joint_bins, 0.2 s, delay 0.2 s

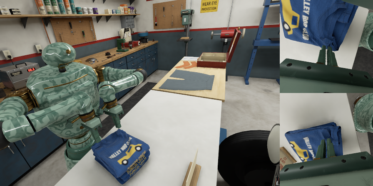R joints 108 26 -91 116 -131 109 145, 458 -63 135, 19 0 -98, -98 -1 -19, 6. L joints 102 27 -85 116 119 -115 37, 462 68 135, 20 0 -98, -98 0 -20, 6. Torso joints 237. Base. Camera 986 -279 631, -62 64 -45, 74 66 -8

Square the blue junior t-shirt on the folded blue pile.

125 126 127 117 131 126 121 1 124 126 128 118 127 129 120 1 128 128 128 128
